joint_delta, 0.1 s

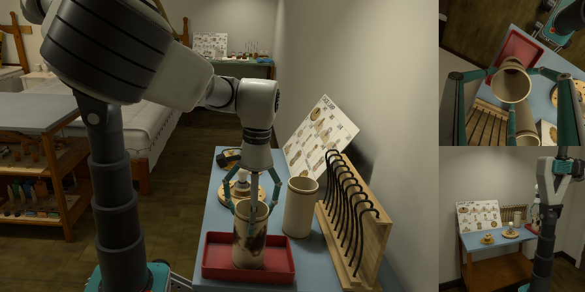R joints 79 61 -112 129 64 -70 -14, 413 -242 139, 0 0 -100, 4 100 0, 73, tips 0 -44 199, 35 22 198, -38 22 199. Torso joints 488. Base. Camera 338 -847 601, 0 91 -42, 100 2 2

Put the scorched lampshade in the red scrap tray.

R500500500500500500500505t500496500i503501502m498501501 B500500500
